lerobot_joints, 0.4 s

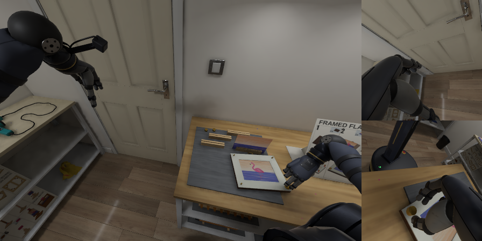R joints -25 60 29 74 92 -107 -128, 245 -579 79, 0 0 -100, -21 98 0, 30, tips 15 24 124, 24 70 125, 6 69 125, -10 41 65, -22 39 60. L joints 92 32 -63 93 61 -97 51, 610 141 443, 0 0 -100, -100 0 0, 96, tips 15 12 123, 21 -106 124, 4 -106 125, -13 -107 122, -28 -104 102. Torso joints 769. Base. Camera 131 -24 687, 72 -21 -66, -28 -96 0
{"right_j1.pos": -24.7, "right_j2.pos": 59.9, "right_j3.pos": 28.9, "right_j4.pos": 73.7, "right_j5.pos": 92.2, "right_j6.pos": -107.2, "right_j7.pos": -127.7, "right_grip.pos": 32, "right_thumb_x.pos": 15.0, "right_thumb_y.pos": 24.1, "right_thumb_z.pos": 124.2, "right_index_x.pos": 23.8, "right_index_y.pos": 69.8, "right_index_z.pos": 125.4, "right_middle_x.pos": 6.4, "right_middle_y.pos": 69.2, "right_middle_z.pos": 125.2, "right_ring_x.pos": -9.6, "right_ring_y.pos": 40.7, "right_ring_z.pos": 65.3, "right_little_x.pos": -21.6, "right_little_y.pos": 39.1, "right_little_z.pos": 59.7, "left_j1.pos": 92.1, "left_j2.pos": 32.3, "left_j3.pos": -62.5, "left_j4.pos": 92.6, "left_j5.pos": 61.1, "left_j6.pos": -97.5, "left_j7.pos": 51.5, "left_grip.pos": 100, "left_thumb_x.pos": 15.1, "left_thumb_y.pos": 12.0, "left_thumb_z.pos": 123.1, "left_index_x.pos": 21.1, "left_index_y.pos": -105.7, "left_index_z.pos": 124.2, "left_middle_x.pos": 4.0, "left_middle_y.pos": -106.2, "left_middle_z.pos": 125.3, "left_ring_x.pos": -12.5, "left_ring_y.pos": -106.9, "left_ring_z.pos": 121.5, "left_little_x.pos": -28.1, "left_little_y.pos": -104.4, "left_little_z.pos": 102.2, "t1.pos": 768.6, "forward.pos": 0.0, "left.pos": 0.0, "turn_left.pos": 0.0}

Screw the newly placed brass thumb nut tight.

{"right_j1.pos": -24.7, "right_j2.pos": 60.0, "right_j3.pos": 27.5, "right_j4.pos": 72.9, "right_j5.pos": 92.5, "right_j6.pos": -106.0, "right_j7.pos": -128.5, "right_grip.pos": 32, "right_thumb_x.pos": 15.0, "right_thumb_y.pos": 24.2, "right_thumb_z.pos": 124.2, "right_index_x.pos": 23.8, "right_index_y.pos": 69.6, "right_index_z.pos": 125.4, "right_middle_x.pos": 6.4, "right_middle_y.pos": 69.4, "right_middle_z.pos": 125.0, "right_ring_x.pos": -9.6, "right_ring_y.pos": 40.7, "right_ring_z.pos": 65.2, "right_little_x.pos": -21.3, "right_little_y.pos": 39.1, "right_little_z.pos": 59.4, "left_j1.pos": 92.1, "left_j2.pos": 32.3, "left_j3.pos": -62.5, "left_j4.pos": 92.6, "left_j5.pos": 61.1, "left_j6.pos": -97.5, "left_j7.pos": 51.5, "left_grip.pos": 100, "left_thumb_x.pos": 15.1, "left_thumb_y.pos": 12.0, "left_thumb_z.pos": 123.1, "left_index_x.pos": 21.1, "left_index_y.pos": -105.7, "left_index_z.pos": 124.2, "left_middle_x.pos": 4.0, "left_middle_y.pos": -106.2, "left_middle_z.pos": 125.3, "left_ring_x.pos": -12.5, "left_ring_y.pos": -106.9, "left_ring_z.pos": 121.5, "left_little_x.pos": -28.1, "left_little_y.pos": -104.4, "left_little_z.pos": 102.2, "t1.pos": 767.3, "forward.pos": 0.1, "left.pos": 0.0, "turn_left.pos": 0.0}
